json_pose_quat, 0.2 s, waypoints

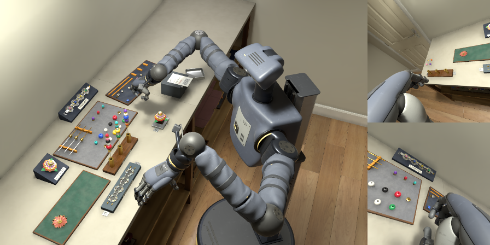R 449 -436 130, 2 -3 -100, 61 -79 3, 9, tips 17 30 106, 18 64 108, 7 43 75, -10 40 66, -22 39 60. L 531 300 374, 0 0 -100, -100 0 0, 96, tips 15 12 123, 21 -106 124, 4 -106 125, -13 -107 122, -28 -104 102. Base. Camera 676 1073 1420, -20 -69 -69, -96 27 1
{"right": {"position": [0.449, -0.436, 0.130], "rotation": [0.017, 0.947, 0.321, 0.004], "gripper": 0.009, "thumb": [0.017, 0.030, 0.106], "index": [0.018, 0.064, 0.108], "middle": [0.007, 0.043, 0.075], "ring": [-0.010, 0.040, 0.066], "little": [-0.022, 0.039, 0.060]}, "left": {"position": [0.531, 0.300, 0.374], "rotation": [0.001, 0.707, -0.707, 0.000], "gripper": 0.096, "thumb": [0.015, 0.012, 0.123], "index": [0.021, -0.106, 0.124], "middle": [0.004, -0.106, 0.125], "ring": [-0.013, -0.107, 0.122], "little": [-0.028, -0.104, 0.102]}, "base": [0.000, 0.000, 0.000]}

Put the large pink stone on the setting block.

{"right": {"position": [0.444, -0.488, 0.136], "rotation": [0.018, 0.953, 0.303, 0.005], "thumb": [0.017, 0.030, 0.105], "little": [-0.021, 0.039, 0.059]}, "left": {"position": [0.531, 0.301, 0.374]}}
